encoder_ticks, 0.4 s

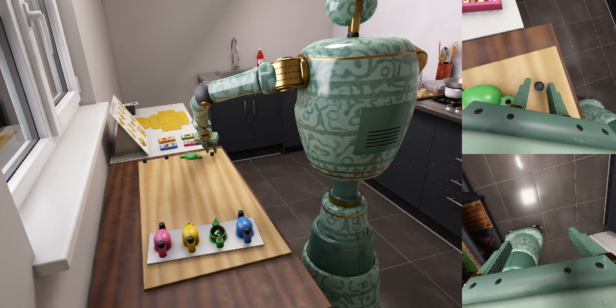R joints 22 10 -3 99 117 164 110, 435 -279 104, 0 0 -100, 0 -100 0, 110. L joints 74 56 -115 65 132 -28 144, 532 432 41, 43 -25 -87, -49 -87 1, 32. Torso joints 451. Base. Camera -986 705 695, 89 -22 -40, -27 -96 -6
2301,2163,2018,3179,3381,3919,3300,110,2893,2684,742,2785,3552,1733,3682,32,451,0,0,2048

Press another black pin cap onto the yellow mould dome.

2301,2163,2019,3179,3381,3918,3300,110,2873,2676,755,2770,3559,1738,3667,32,451,0,0,2048
